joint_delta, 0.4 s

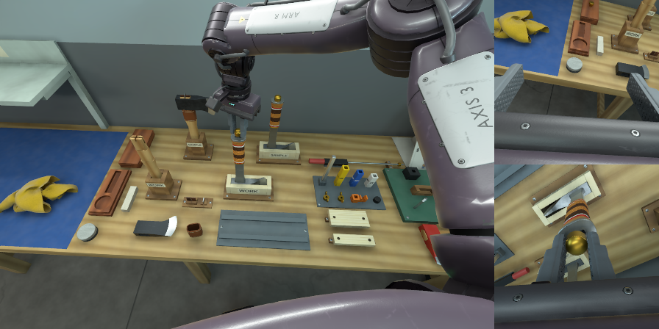R joints 113 9 -127 68 -68 34 -172, 592 -97 312, -1 0 -100, 65 76 0, 22. L joints 36 128 -115 110 52 35 -88, 265 542 304, 88 -24 -42, -22 -97 10, 110. Torso joints 816. Base. Head -13 52. Camera 128 -14 760, 60 -14 -79, -22 -97 0

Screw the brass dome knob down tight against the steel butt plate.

R491501499501507492503495 B500500500
